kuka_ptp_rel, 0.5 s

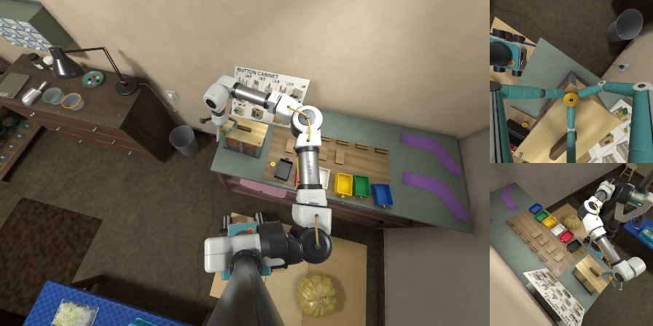R joints 104 12 -103 70 -76 83 -109, 599 61 160, 0 0 -100, 96 -27 0, 26, tips 0 -19 168, 17 10 167, -17 9 168. Torso joints 331. Base. Camera 98 -8 1031, 35 -3 -94, -9 -100 0

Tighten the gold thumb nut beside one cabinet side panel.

PTP_REL {A1 0.23, A2 -0.35, A3 -0.49, A4 -0.39, A5 0.28, A6 0.12, A7 7.42}
GRIP(7.1)
SET_thumb({thumb_x 0.0, thumb_y 6.7, thumb_z -3.4})
SET_index({index_x -6.4, index_y -4.3, index_z -3.3})
SET_middle({middle_x 6.8, middle_y -4.1, middle_z -3.4})
